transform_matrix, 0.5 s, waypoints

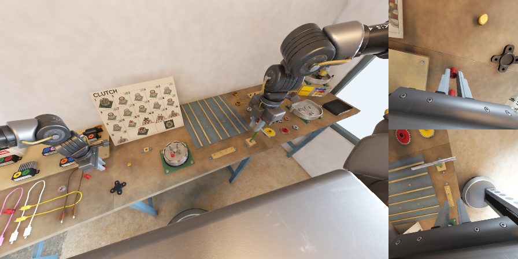R 383 -346 242, 0 0 -100, -99 -11 0, 18. L 490 350 34, 0 0 -100, -99 -12 0, 17. Base. Head -15 51. Camera 124 -20 643, 60 -16 -78, -26 -96 0
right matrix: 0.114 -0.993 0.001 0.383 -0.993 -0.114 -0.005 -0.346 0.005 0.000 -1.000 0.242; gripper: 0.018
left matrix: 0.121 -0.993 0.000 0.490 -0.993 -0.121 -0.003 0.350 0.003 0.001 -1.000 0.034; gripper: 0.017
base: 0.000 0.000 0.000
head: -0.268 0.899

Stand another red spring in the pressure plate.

right matrix: 0.114 -0.993 0.001 0.382 -0.993 -0.114 -0.004 -0.347 0.005 -0.001 -1.000 0.242
left matrix: 0.123 -0.992 0.000 0.486 -0.992 -0.123 -0.002 0.268 0.002 0.000 -1.000 0.094; gripper: 0.010
